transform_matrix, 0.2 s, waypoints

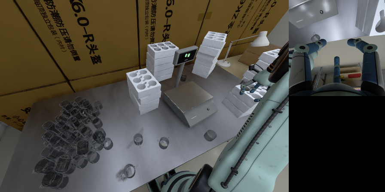R 206 -519 1078, 0 1 -100, -65 -76 0, 62, tips 0 -39 146, 34 20 147, -34 20 146. Base. Head -22 47. Camera 47 179 1505, 63 -26 -73, -38 -93 0
matrix: 0.760 -0.650 -0.005 0.206 -0.650 -0.760 0.007 -0.519 -0.008 -0.002 -1.000 1.078; gripper: 0.062; thumb: 0.000 -0.039 0.146; index: 0.034 0.020 0.147; middle: -0.034 0.020 0.146
base: 0.000 0.000 0.000
head: -0.387 0.820

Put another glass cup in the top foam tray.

matrix: 0.760 -0.650 -0.005 0.206 -0.650 -0.760 0.006 -0.518 -0.008 -0.002 -1.000 1.078; thumb: 0.000 -0.038 0.146; index: 0.034 0.020 0.146
base: 0.000 0.034 0.000
